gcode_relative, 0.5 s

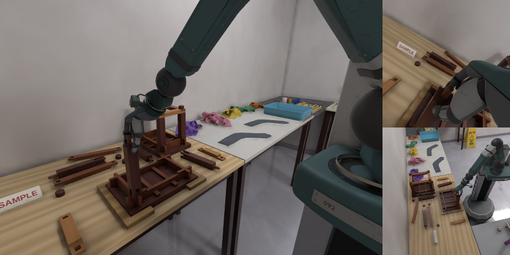R 362 -469 1029, 28 4 -96, 17 -99 1, 15, tips 16 27 124, 16 69 125, 7 45 63. Base. Camera 490 53 1267, -52 -79 -33, -83 55 0

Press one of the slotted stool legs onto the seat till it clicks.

G91 G1 X1.0 Y2.1 Z-20.3 A0.1 B-0.6 C0.1 S0.0
